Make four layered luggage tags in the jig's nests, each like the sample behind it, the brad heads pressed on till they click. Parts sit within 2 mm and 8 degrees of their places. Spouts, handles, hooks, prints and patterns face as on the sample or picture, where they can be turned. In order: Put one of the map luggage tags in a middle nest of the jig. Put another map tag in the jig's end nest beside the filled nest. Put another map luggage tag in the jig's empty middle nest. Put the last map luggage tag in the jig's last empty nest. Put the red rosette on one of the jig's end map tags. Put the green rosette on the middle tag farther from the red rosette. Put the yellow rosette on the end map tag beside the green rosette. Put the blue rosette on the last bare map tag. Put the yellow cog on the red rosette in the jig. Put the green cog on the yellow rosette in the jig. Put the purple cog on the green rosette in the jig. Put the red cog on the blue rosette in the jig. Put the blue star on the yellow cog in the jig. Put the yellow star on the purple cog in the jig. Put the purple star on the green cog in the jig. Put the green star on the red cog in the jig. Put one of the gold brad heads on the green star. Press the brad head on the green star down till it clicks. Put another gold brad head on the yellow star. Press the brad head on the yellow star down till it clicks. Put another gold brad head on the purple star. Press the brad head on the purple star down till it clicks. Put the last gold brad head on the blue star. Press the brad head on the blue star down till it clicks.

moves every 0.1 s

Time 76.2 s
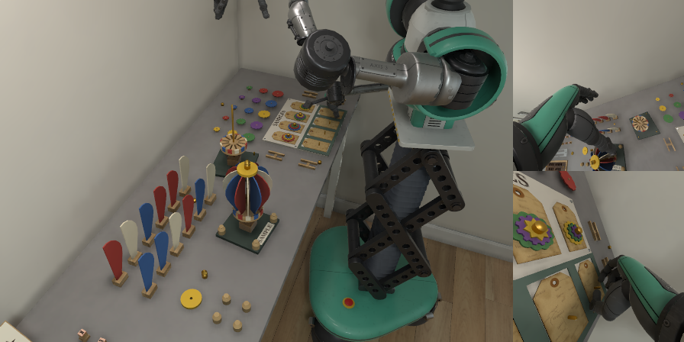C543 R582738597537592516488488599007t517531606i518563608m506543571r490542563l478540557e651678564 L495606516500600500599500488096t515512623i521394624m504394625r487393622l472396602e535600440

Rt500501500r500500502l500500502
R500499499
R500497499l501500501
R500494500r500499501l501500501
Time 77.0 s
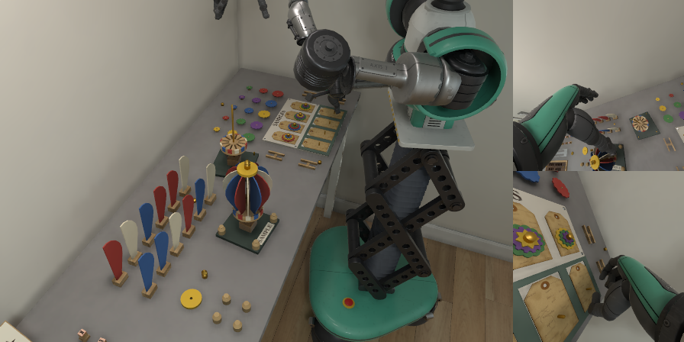C543 R582731597533593514488489599019t517523607i517571608m506544574r490540566l478539559e653677564 L495606516500600500599500488096t515512623i521394624m504394625r487393622l472396602e535600440

R498462506494500514500t498488502i498511502e520488504
R492463512493500516500
R484475521493500517500l501500500
R483490523493500515500
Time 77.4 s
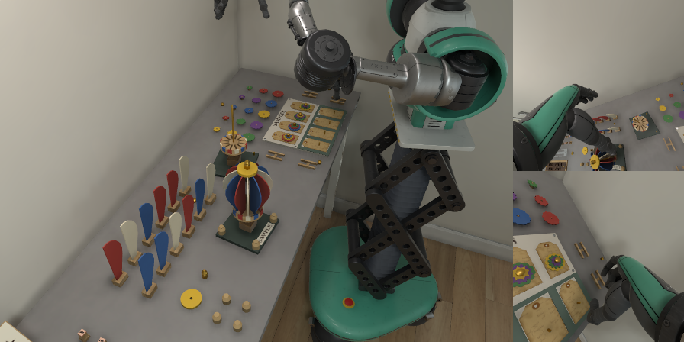C543 R577719603511599505490496599033t515514609i515579610m506544574r490540566l479539559e660673565 L495606516500600500599500488096t515512623i521394624m504394625r487393622l472396602e535600440

R487502517494500512500
R493506509496500508500
hold
hold
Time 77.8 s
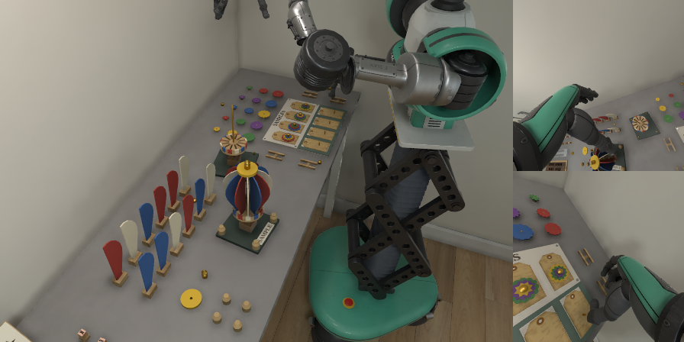C543 R574721606501600500490500599033t515514609i515579610m506544574r490540566l479539559e661672565 L495606516500600500599500488096t515512623i521394624m504394625r487393622l472396602e535600440

hold
R500500500
hold
R500501500500499500500
R499503500498496498500
R497505500496492496500
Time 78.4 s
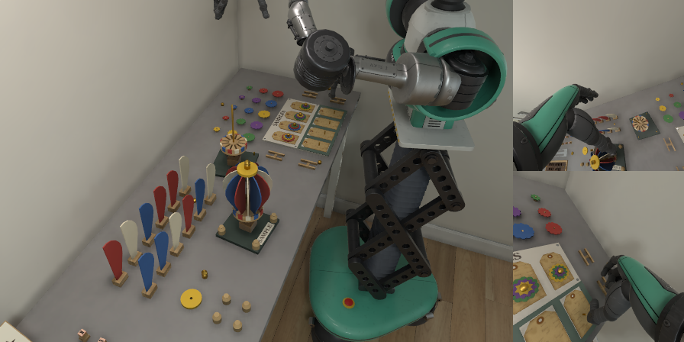C543 R574722606502600499488501599033t515514609i515579610m506544574r490540566l479539559e661672566 L495606516500600500599500488096t515512623i521394624m504394625r487393622l472396602e535600440

R494507500495487494500e494501510
R492509500493482492500e492502511
R491510501492478490500e490502514
R489509502491475490500e488501519
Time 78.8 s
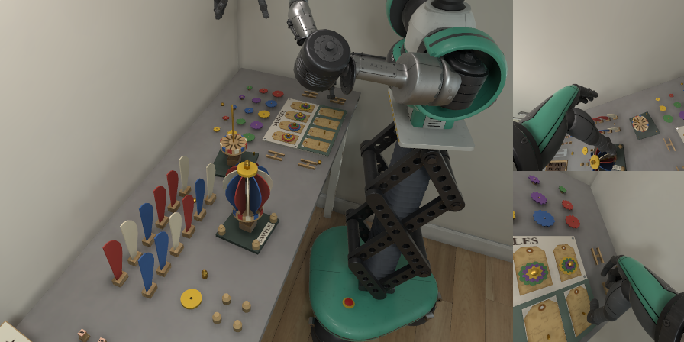C543 R571725606514599491466513593033t515514609i515579610m506544574r490540566l479539559e658673570 L495606516500600500599500488096t515512623i521394624m504394625r487393622l472396602e535600440

R488507503490471491500e487500521
R486504504489468493500e486500522
R484500506489466495500e485499523
R482496509489464498500e484497524
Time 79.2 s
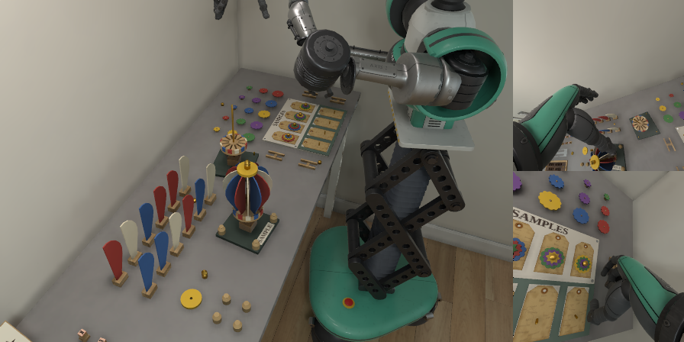C543 R566727608530594486433531567033t515514609i515579610m506544574r490540566l479539559e652673580 L495606516500600500599500488096t515512623i521394624m504394625r487393622l472396602e535600440

R479491511490463501500e483495524
R478486512492464504500e483494524
R477481514493465507500e483494523
R476478515494467510500e484493522
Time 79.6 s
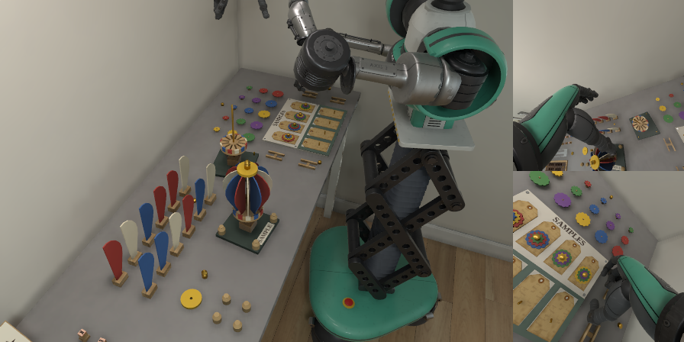C543 R558722613532594490408534522033t515514609i515579610m506544574r490540566l479539559e645671590 L495606516500600500599500488096t515512623i521394624m504394625r487393622l472396602e535600440

R475475515496469513500e485492520
R476473515498472514500
R478473514499475514500
R480473513500479514500
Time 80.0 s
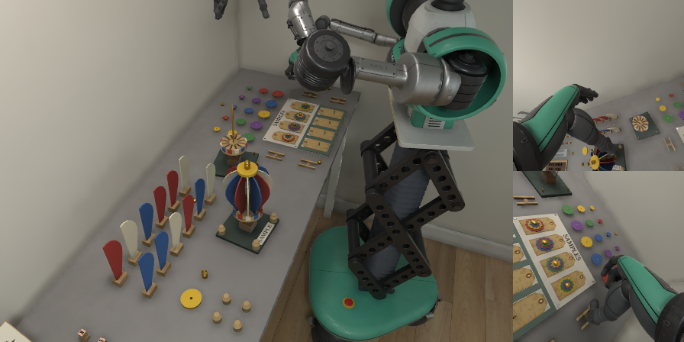C543 R547711619518598497403517482033t515514609i515579610m506544574r490540566l479539559e639667597 L495606516500600500599500488096t515512623i521394624m504394625r487393622l472396602e535600440

R483476511500483513500
R487481509500488510500e494494509
R491486506501492507500e496494507
R495492503501495504500e499497504
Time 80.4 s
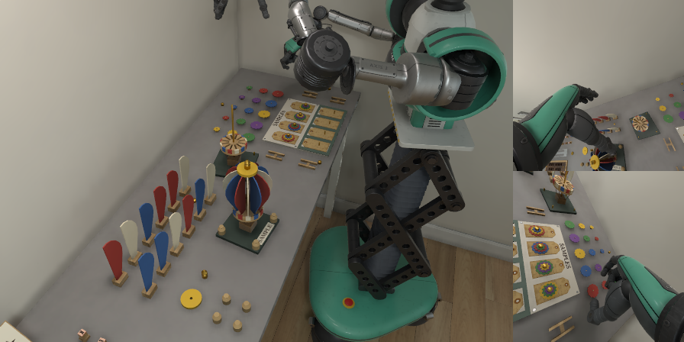C543 R541703623503600500407503464033t515514609i515579610m506544574r490540566l479539559e636665601 L495606516500600500599500488096t515512623i521394624m504394625r487393622l472396602e535600440

R498496501500498502500e500499501
hold
hold
hold
R500501500
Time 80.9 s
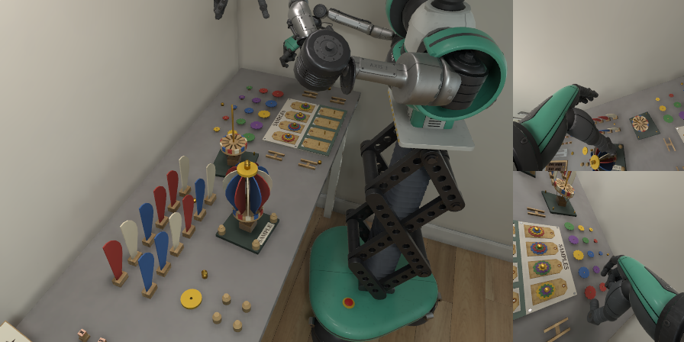C543 R540702624501600500408501462033t515514609i515579610m506544574r490540566l479539559e636665602 L495606516500600500599500488096t515512623i521394624m504394625r487393622l472396602e535600440

R497506501
R494512503
R488522506
R484531508
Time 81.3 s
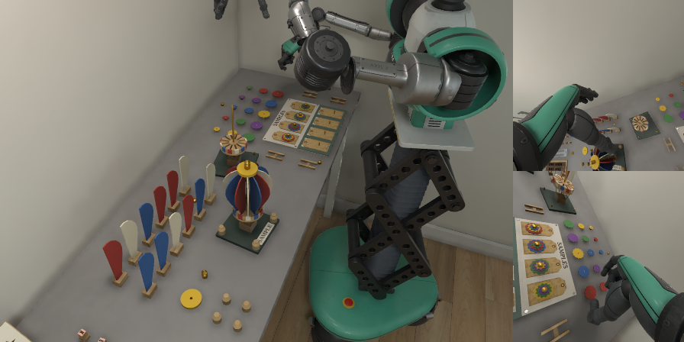C543 R538707625502600499408501462033t515514609i515579610m506544574r490540566l479539559e634665602 L495606516500600500599500488096t515512623i521394624m504394625r487393622l472396602e535600440

R480537510
R479540511
R480540510
R482539508501500501500
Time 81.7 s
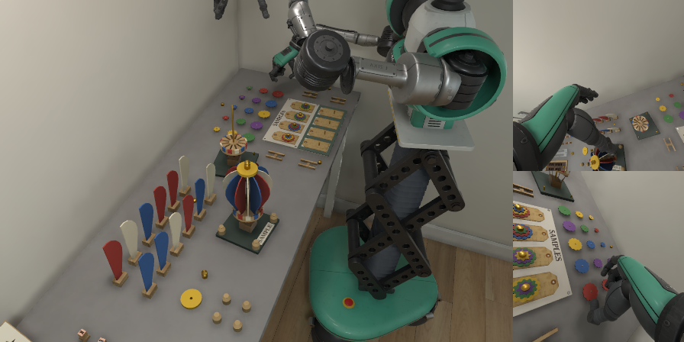C543 R530723629502600499408501462033t515514609i515579610m506544574r490540566l479539559e623667601 L495606516500600500599500488096t515512623i521394624m504394625r487393622l472396602e535600440

R487531506
R493523504
R497514502
R499509501
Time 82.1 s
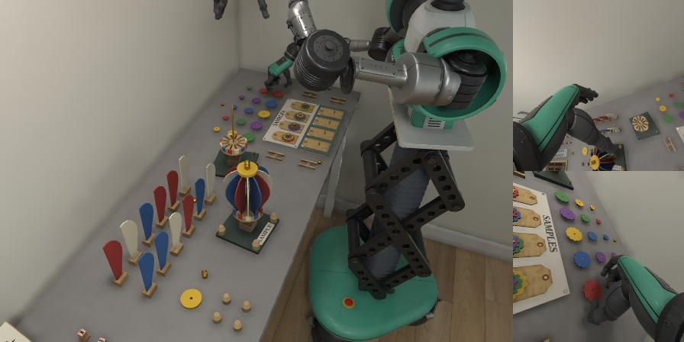C543 R526734631501600499408501462033t515514609i515579610m506544574r490540566l479539559e616669600 L495606516500600500599500488096t515512623i521394624m504394625r487393622l472396602e535600440

R501505500
hold
hold
hold
R500500500
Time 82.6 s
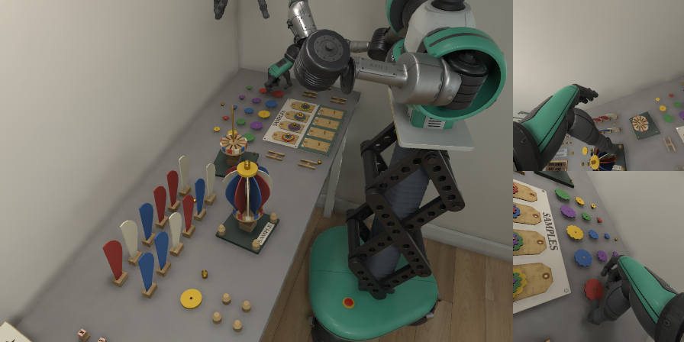C543 R526735631501600500408501462033t515514609i515579610m506544574r490540566l479539559e615669599 L495606516500600500599500488096t515512623i521394624m504394625r487393622l472396602e535600440

hold
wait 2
R500502500
R500506500
R501509499
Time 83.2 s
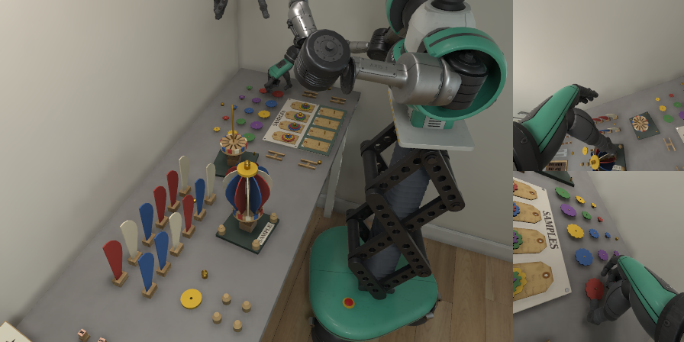C543 R526736631501600500408501462033t515514609i515579610m506544574r490540566l479539559e615669599 L495606516500600500599500488096t515512623i521394624m504394625r487393622l472396602e535600440

R501510499
R500508500
R500505501t501503498i501498498
R500503500t501505498i501495498
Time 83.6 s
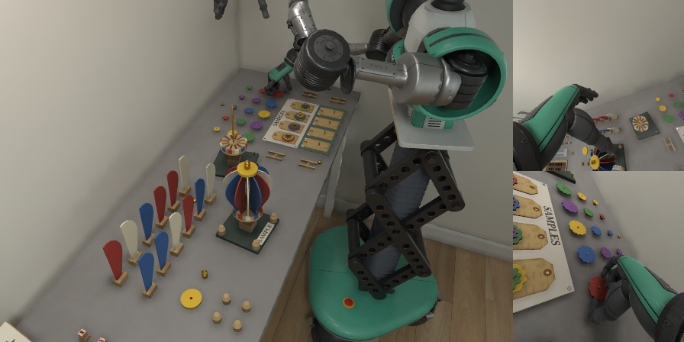C543 R526740631501600500408501462030t516515607i516578608m506544574r490540566l479539559e614670598 L495606516500600500599500488096t515512623i521394624m504394625r487393622l472396602e535600440

R500502500t501505498
Rt500505499i500495499
Rt500504500i500495500
Rt500501500i500499500
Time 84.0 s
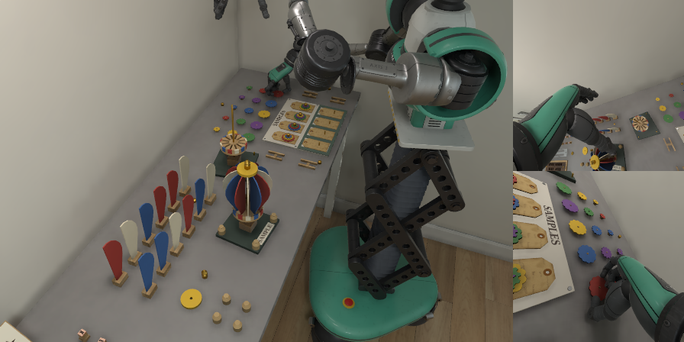C543 R526740631501600500408501462025t516519607i516574608m506544574r490540566l479539559e613670598 L495606516500600500599500488096t515512623i521394624m504394625r487393622l472396602e535600440

Rt500503499i500497499m500500499r500500499l500500499
Rt500505499i501495498m500500497r500500497l500500497
Rt500506499i501494498
Ri501493498m500500497r500500497l501500497
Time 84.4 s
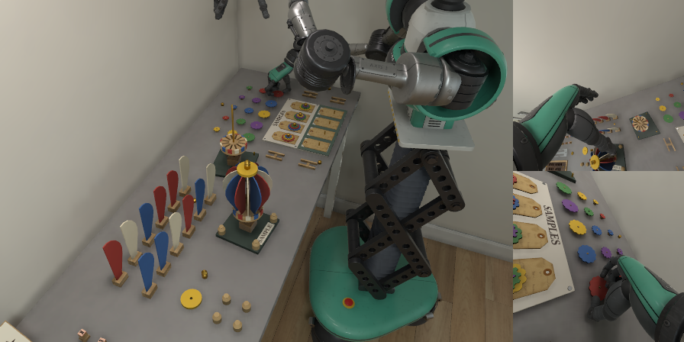C543 R526740631501600500408501462025t516519607i516574608m506544571r490540563l479539557e613670598 L495606516500600500599500488096t515512623i521394624m504394625r487393622l472396602e535600440

Rt501507498m500500497r500500497
R500499500m500500497l501501498
R500496500m500500497r500500497l500501498
R500493500
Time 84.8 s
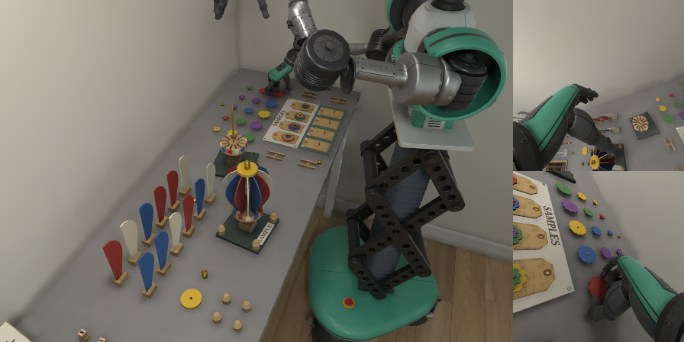C543 R526740631501600500408501462025t517519607i516574608m506544568r490540560l479540554e613670598 L495606516500600500599500488096t515512623i521394624m504394625r487393622l472396602e535600440

R501488497m500500497r500501497l500500498
R503482493499500500500
R507478483m500500497l500501498
R513478470m500501498r500501499
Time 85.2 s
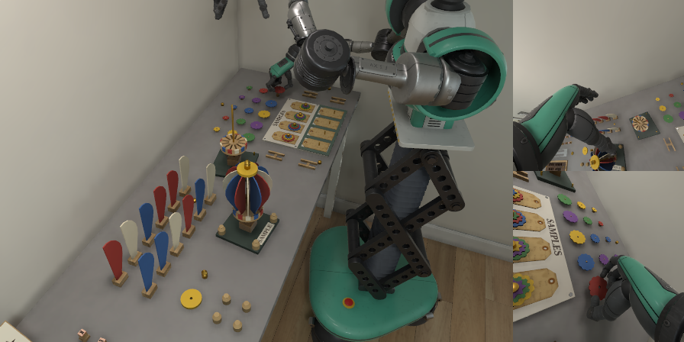C543 R528732627501600499408501462025t517519607i516574608m506544564r490541557l479541552e619670599 L495606516500600500599500488096t515512623i521394624m504394625r487393622l472396602e535600440

R518482458499500499500
R520487452
R521492450r499501499
R521496449
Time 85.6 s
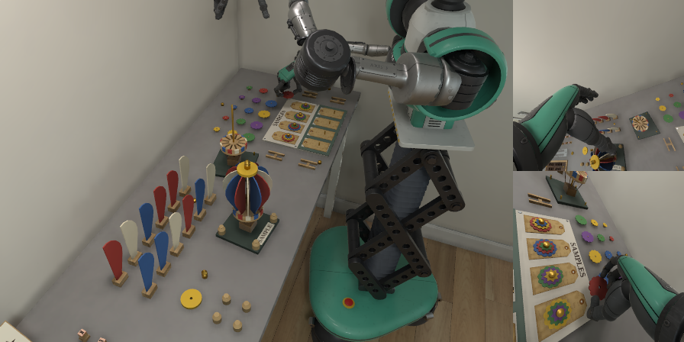C543 R536728607502600499407502462025t517519607i516574608m506545563r490542556l478541551e634671594 L495606516500600500599500488096t515512623i521394624m504394625r487393622l472396602e535600440

R521498449498500500500
R521499449e527505479
R521499449e525504477
R520499449499499499500e524502477
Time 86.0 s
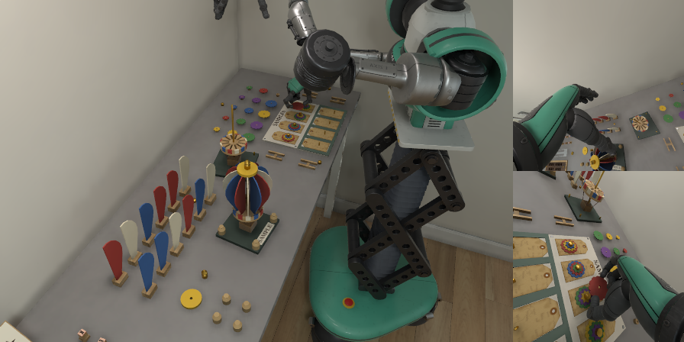C543 R544727587502600498407501462025t517519607i516574608m506545563r490542556l478541551e645673586 L495606516500600500599500488096t515512623i521394624m504394625r487393622l472396602e535600440

R521500449e523500478
R521500450499500499500e522500477
R521500450
R521500450
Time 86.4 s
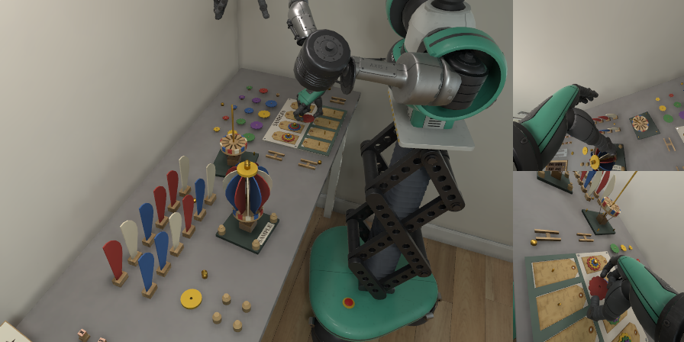C543 R552728566503600498408502462025t517519607i516574608m506545563r490542556l478541551e654673576 L495606516500600500599500488096t515512623i521394624m504394625r487393622l472396602e535600440

R521503450499500499500
R520506452498500499500
R516510460
R511514473
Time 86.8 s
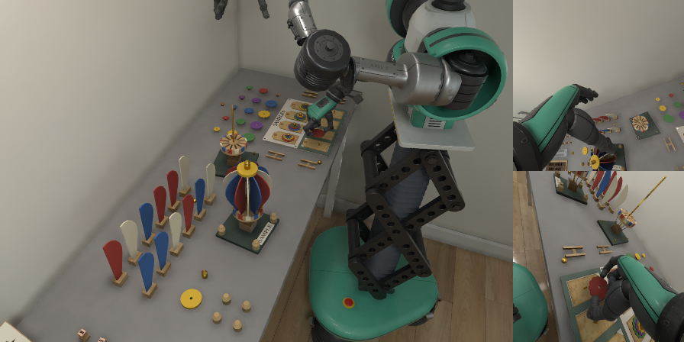C543 R559731548504600496408502462025t517519607i516574608m506545563r490542556l478541551e661671566 L495606516500600500599500488096t515512623i521394624m504394625r487393622l472396602e535600440

R506514486t499506498l500501500
R503512495
R501507499e500501496
R500504500
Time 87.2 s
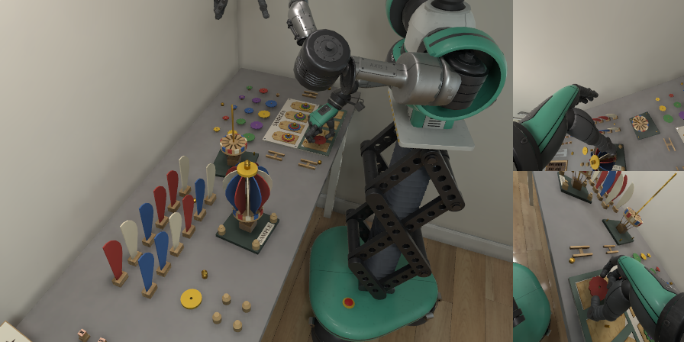C543 R560735546504600496408502462025t516519607i516575608m506545563r490542556l478542551e662671563 L495606517500600500599500488096t515512623i521394624m504394625r487393622l472396602e535600440

hold
hold
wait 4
R500501500500500501500
R501502500499500502500
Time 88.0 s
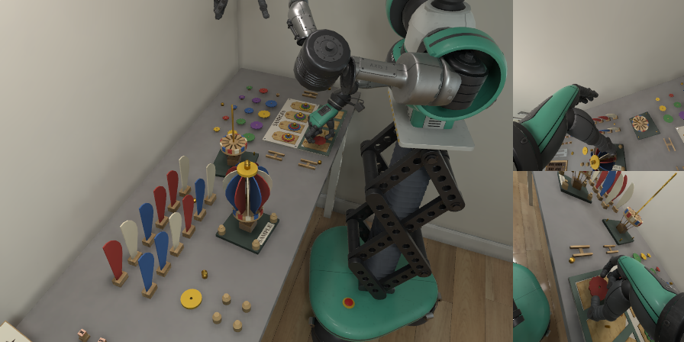C543 R560736546503600496408501462025t516519607i516575608m506545563r490542556l478542551e662672563 L495606516500600500599500488096t515512623i521394624m504394625r487393622l472396602e535600440

R501503501
R501503501
R500504500
R500505499
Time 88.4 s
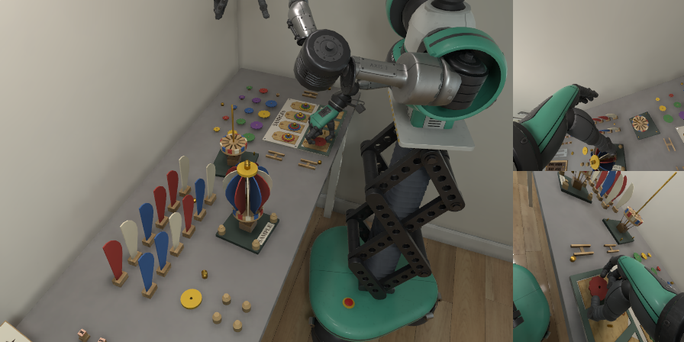C543 R560737546502600495408500462025t516519607i516575608m506545563r490542556l478542551e663671563 L495606516500600500599500488096t515512623i521394624m504394625r487393622l472396602e535600440

R500506499
R500507500
R500507500
R501505499
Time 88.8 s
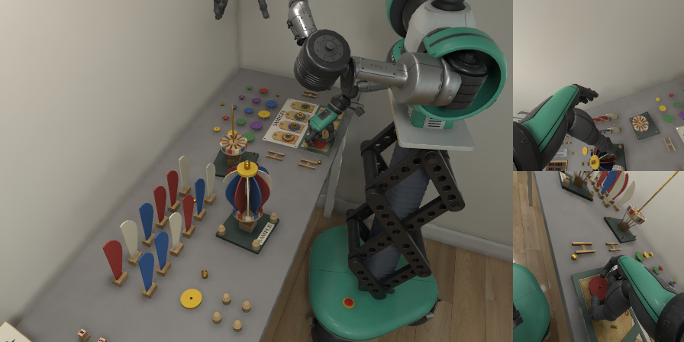C543 R560740546502600495408500462025t516519607i516575608m506545563r490542556l478542551e662672563 L495606516500600500599500488096t515512623i521394624m504394625r487393622l472396602e535600440

R501502499
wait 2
R500500500t500503499i501496499
R500501500t501500500i500499500
Rt499499500i500501500
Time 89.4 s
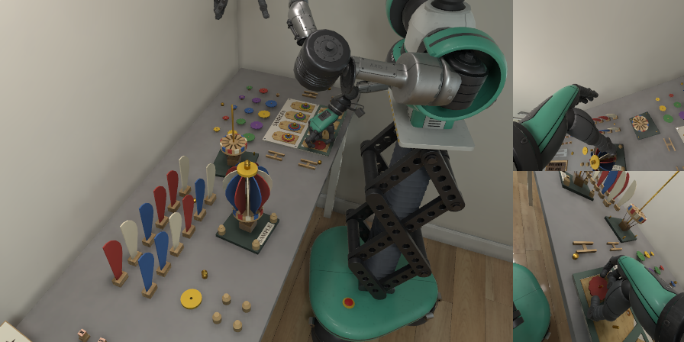C543 R561741545502600495408500462026t517519607i516575608m506545563r490542556l478542551e662672563 L495606516500600500599500488096t515512623i521394624m504394625r487393622l472396602e535600440

Rt498498501i499502500
Rt499497501i499504500m500500501
Rt500497501i499504501m500499505r500498503l500500503
Rt500497501m500500506r500498506l501498505
